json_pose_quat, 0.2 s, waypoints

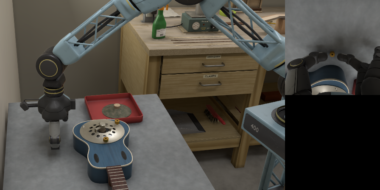R 737 -354 19, 0 1 -100, -29 -96 -1, 27, tips 0 -26 158, 30 124 157, 0 24 160, -30 125 157. Camera 1017 730 780, -42 -78 -46, -89 45 7
{"arm": {"position": [0.737, -0.354, 0.019], "rotation": [0.005, -0.989, 0.146, -0.002], "gripper": 0.027, "thumb": [0.000, -0.026, 0.158], "index": [0.030, 0.124, 0.157], "middle": [0.000, 0.024, 0.160], "ring": [-0.030, 0.125, 0.157]}}

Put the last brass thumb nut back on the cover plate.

{"arm": {"position": [0.737, -0.354, 0.018], "rotation": [0.005, -0.989, 0.145, -0.002]}}
